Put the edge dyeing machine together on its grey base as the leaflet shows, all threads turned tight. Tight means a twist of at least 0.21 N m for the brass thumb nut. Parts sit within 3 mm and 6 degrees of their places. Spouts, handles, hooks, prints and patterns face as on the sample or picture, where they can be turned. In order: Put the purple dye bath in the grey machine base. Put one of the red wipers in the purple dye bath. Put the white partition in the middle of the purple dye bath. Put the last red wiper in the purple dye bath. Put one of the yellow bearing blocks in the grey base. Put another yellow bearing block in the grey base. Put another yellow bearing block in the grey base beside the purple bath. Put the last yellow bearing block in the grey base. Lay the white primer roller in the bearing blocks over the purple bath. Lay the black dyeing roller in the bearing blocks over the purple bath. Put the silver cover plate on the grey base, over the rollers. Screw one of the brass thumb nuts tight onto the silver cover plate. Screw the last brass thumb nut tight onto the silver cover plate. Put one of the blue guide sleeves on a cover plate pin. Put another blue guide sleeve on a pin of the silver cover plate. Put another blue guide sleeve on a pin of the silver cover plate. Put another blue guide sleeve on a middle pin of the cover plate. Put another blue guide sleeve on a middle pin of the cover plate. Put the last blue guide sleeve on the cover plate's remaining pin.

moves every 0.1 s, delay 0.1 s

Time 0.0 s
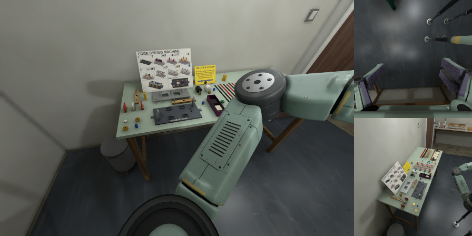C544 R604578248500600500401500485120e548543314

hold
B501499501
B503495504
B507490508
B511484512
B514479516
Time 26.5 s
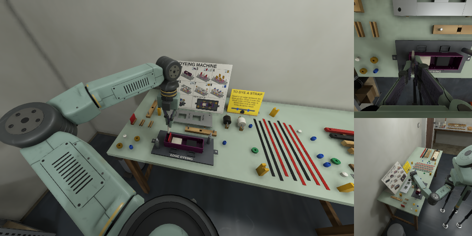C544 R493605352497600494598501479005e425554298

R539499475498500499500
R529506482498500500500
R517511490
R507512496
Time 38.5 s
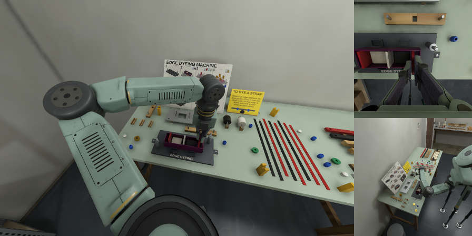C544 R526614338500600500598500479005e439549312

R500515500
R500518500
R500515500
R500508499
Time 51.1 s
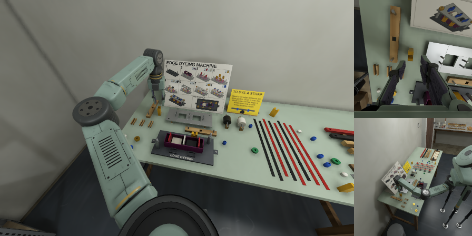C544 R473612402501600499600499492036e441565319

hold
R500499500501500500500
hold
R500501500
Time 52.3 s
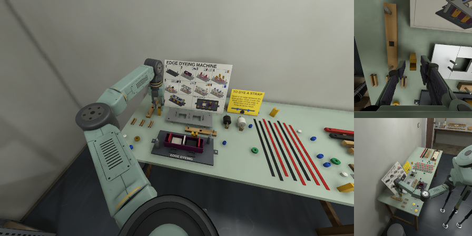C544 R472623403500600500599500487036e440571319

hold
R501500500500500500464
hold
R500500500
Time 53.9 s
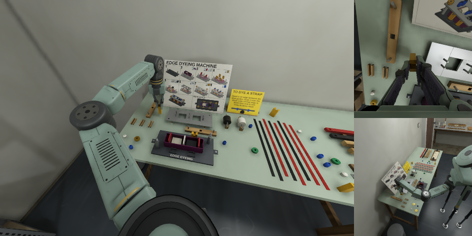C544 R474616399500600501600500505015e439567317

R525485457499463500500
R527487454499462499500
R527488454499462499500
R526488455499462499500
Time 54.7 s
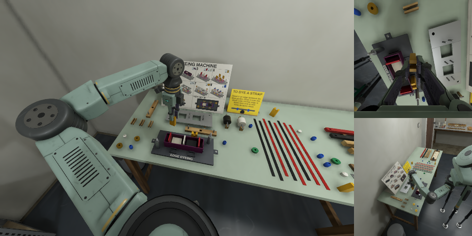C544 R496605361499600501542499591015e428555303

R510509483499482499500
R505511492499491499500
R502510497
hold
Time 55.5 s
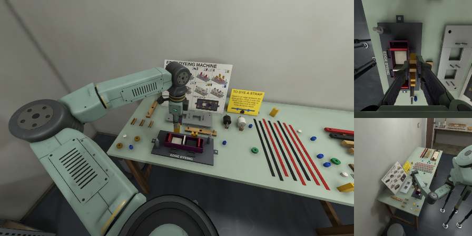C544 R500610354500600500521500598015e427554301

R502516504493500506500
R503520505493500507500
R503518503495500505500
R502512501497500503500
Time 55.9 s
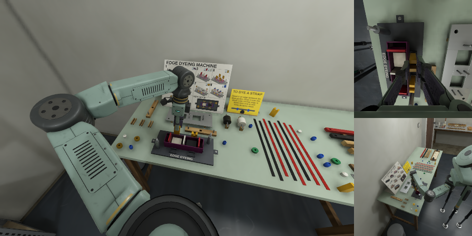C544 R501616356492599491521510597015e432555307

R500507500499500501500
R500503501501500499500
R501502500502500498500
R499502498505500496500
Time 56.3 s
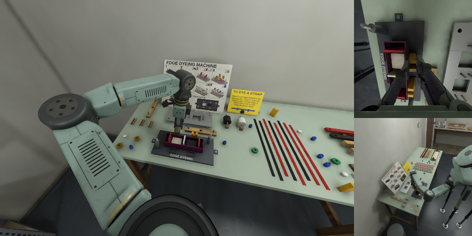C544 R501619356492599490521511597015e433556309

R497503496508500494500
R497504496507500494500
R498504498503500496500
R499503499501500498500
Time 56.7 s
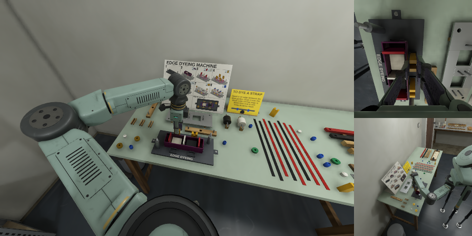C544 R500621355499600500521501598015e427559303

hold
hold
hold
R500500500500500500510
R500500500500500500508
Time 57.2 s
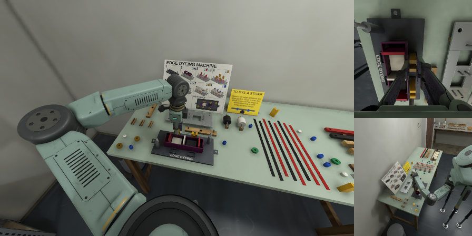C544 R500621355500600500521500598015e426559302

hold
hold
R500499500
R499493500
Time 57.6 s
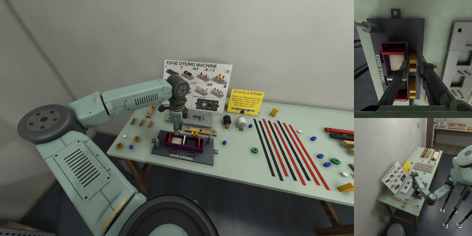C544 R500621355500600500521500598023e426559302

R499486500
R500483500
R501485500
R500492500
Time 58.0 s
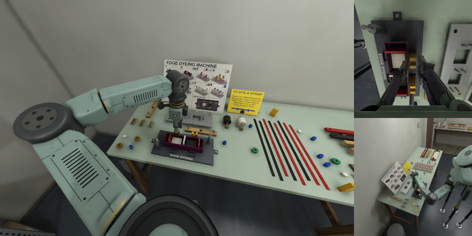C544 R500616355500600500521500598023e427557301

R500497500
hold
hold
hold
B500497500
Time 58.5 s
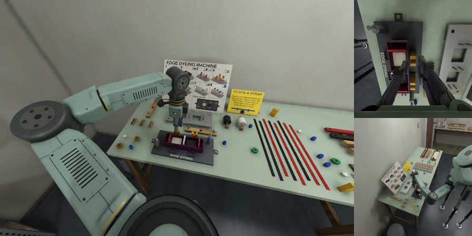C544 R500614355500600500521500598023e427555301

B500492500
B500486500
B500480500
B499475499
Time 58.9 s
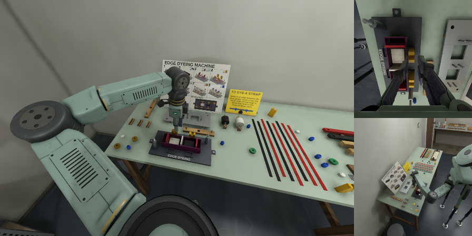C544 R500614355500600500521500598023e427555301

B499470499
B500466500
B500463500
B500461499
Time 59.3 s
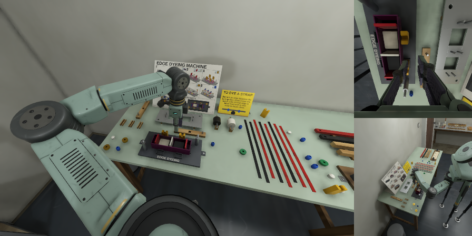C544 R500614355500600500521500598023e425556301

B499458499
B499457500
B499458500
B500459499
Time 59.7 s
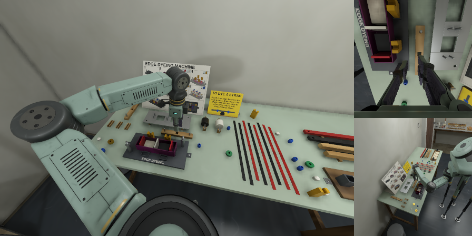C544 R500614355500600500521500598023e427555301

B500460499
B500463500
B500467500
B500470500
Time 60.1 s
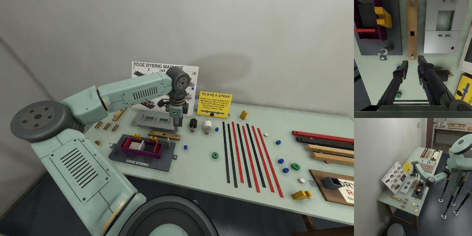C544 R500614355500600500521500598023e425555301

B499474499
B499480499
B500485500
B500491500
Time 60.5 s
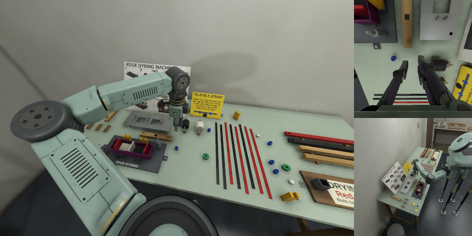C544 R500614355500600500521500598023e426555301

hold
hold
hold
hold
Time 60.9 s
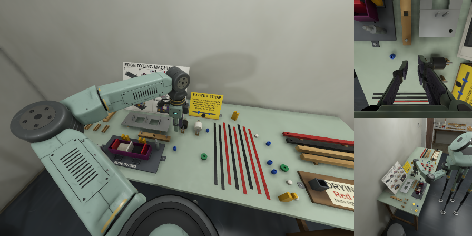C544 R500614355500600500521500598023e427555301

hold
hold
R501499499500501500513
R507493495500508500500
R515487489500517500500
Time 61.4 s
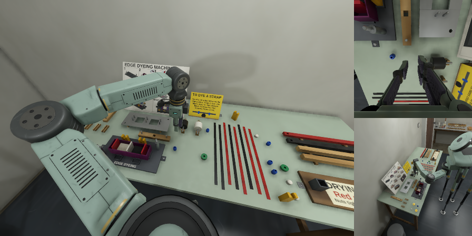C544 R500614354500600500522500598023e427555301

R528488480500526500500
R538493473500533500500
R544498469500537500500
R544500469500538500500
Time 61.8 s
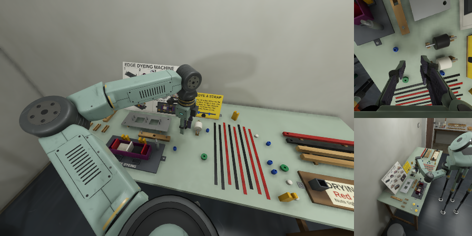C544 R511609347500600501555500584036e431554305

R545500468500538500500e526506528
R544500468499537500500e529507529
R545500468499538500500e534505529
R545500468499538499500e538504528
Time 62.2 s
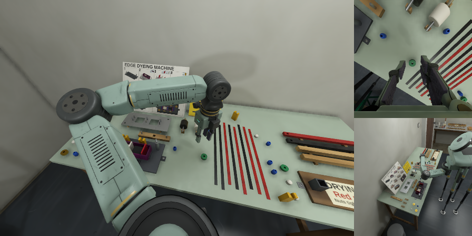C544 R530609333500600501591500541036e442556317

R545500468500538499500e542503527
R545500468500538500500e547504527
R544500469500537500500
R545500468499537499500
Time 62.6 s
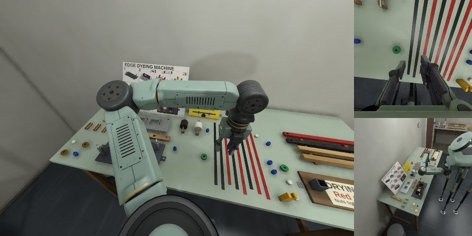C544 R549609319500600501599501485036e460557329

R545500468499537499500
R544500469500537500500
R545500468500538500500
R545500468499537499500
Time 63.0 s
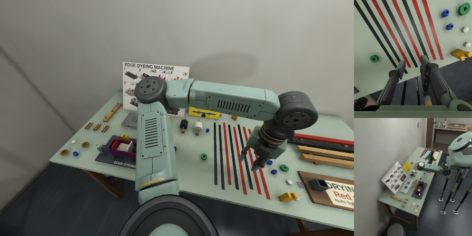C544 R569609305500600500575501434036e485557336

R545499468499538499500e559508501
R544500468500538499500e558509497
R542504469500536499500
R537507473500532499500
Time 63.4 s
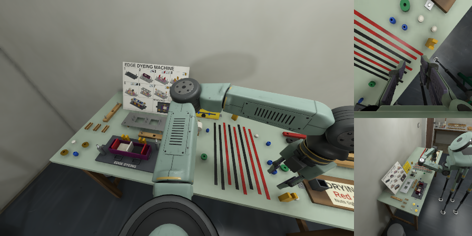C544 R588609291500600500528500404036e511560336

R526512482500525499500
R514514491500515499500
R505510497500507499500
R501503500
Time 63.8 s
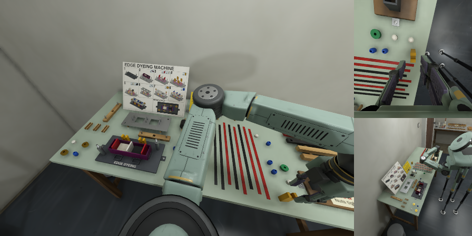C544 R599614282500600500492500400036e525563333

hold
hold
hold
hold
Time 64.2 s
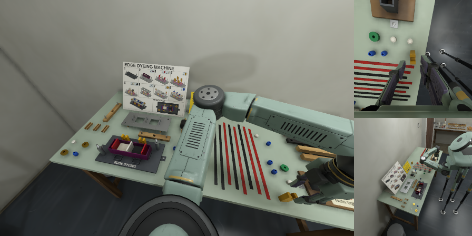C544 R600615282500600500490500401036e526564333

R501506500500498501500
R502513501500497501500
R501516501
R500514500499499500500
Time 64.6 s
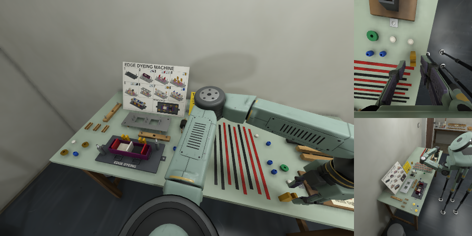C544 R600618283500600500492500400036e526565333

R500513500
R500511500
R500506500
hold
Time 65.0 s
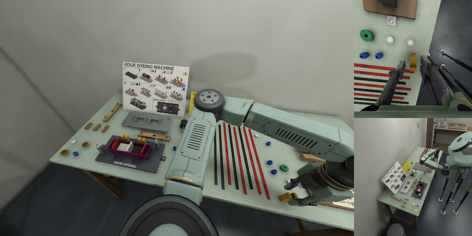C544 R600623283499600499493499400036e526567334

hold
R500500500500500500464
hold
hold
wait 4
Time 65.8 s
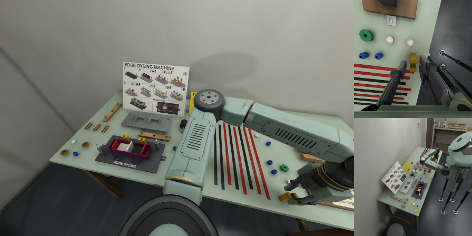C544 R600623283500600499493499400028e526568334

hold
hold
hold
hold
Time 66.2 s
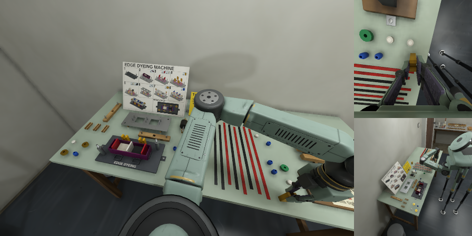C544 R600623283500600499493499400015e526568334

hold
hold
hold
R499491501
R495482503
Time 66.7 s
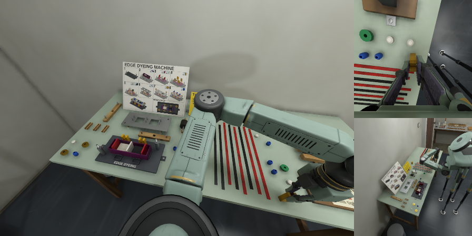C544 R600623283500600499493499400015e526568334

R484480511
R472483520500501500500e466497509
R462488527e453502511
R456493528500501501500e449504509
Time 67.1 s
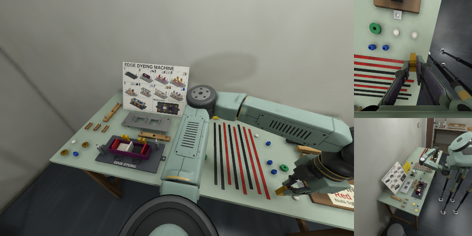C544 R594616287500600499492499400015e518565336

R452495528500502501500
R452496527
R451496525500501501500e437489495
R450496523500501501500e436488490
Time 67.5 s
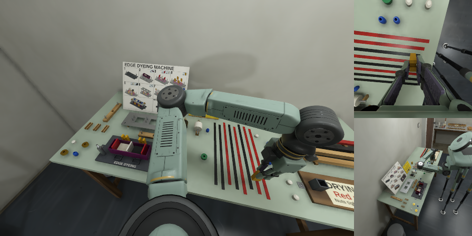C544 R574613299500600499490499400015e493567339

R449495521501502501500
R448495521e437497481
R447496520500501501500e436492474
R447495517500501501500e438496470
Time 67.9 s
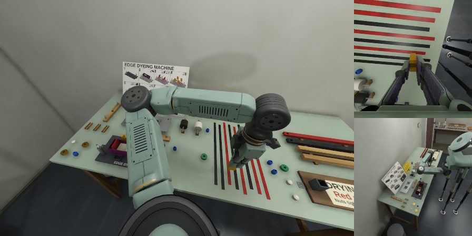C544 R552611309500600500488500401015e466564333

R447495515500502501500e443494464
R446496514e444497459
R447496513500501500500e449497454
R446495511500501500500e453498450
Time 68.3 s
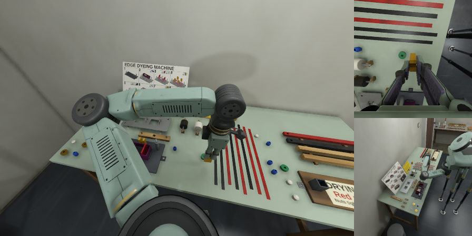C544 R529609316500600500486500401015e440562317

R445495509500502501500e457493445
R446496507e463494444
R446495506500501501500e469492441
R445495505500501501500e474495441
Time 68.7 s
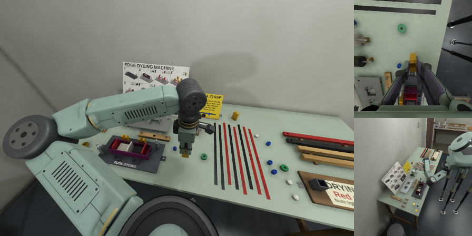C544 R505608320500600500484500401015e420561294

R444495503500501501500e480495441
R444495502500501500500e484497441
R445495500500502500500e491493444
R445495498e495493447
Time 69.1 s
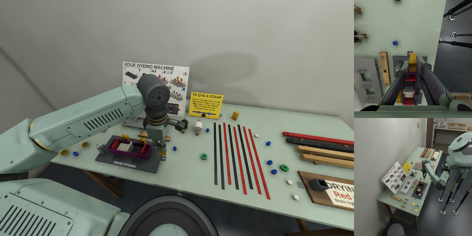C544 R482605321501600500483500402015e410560268

R447497497500501501500e497499454
R450500496500501501500e501495458
R463506496500501501500e502495468
R477511497
